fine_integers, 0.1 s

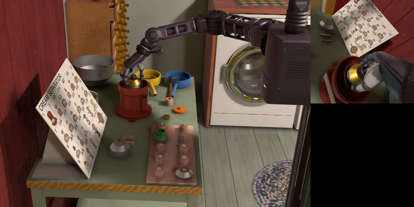R 582 -344 137, -1 1 -100, 86 51 0, 54, tips 13 4 105, 20 71 106, 5 71 106, -9 35 47, -18 35 42. Base. Camera 418 1341 892, 4 -89 -45, -100 -5 2
58171,-34364,13656,-15542,-27208,-29,5374,1319,450,10459,2002,7101,10566,528,7068,10573,-858,3542,4704,-1836,3516,4243,0,0,0

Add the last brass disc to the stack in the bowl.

58097,-33895,15753,-15542,-27209,-28,6008,1319,50,10459,2002,7501,10566,528,7468,10573,-868,3558,4695,-1805,3518,4228,-7,-21,0
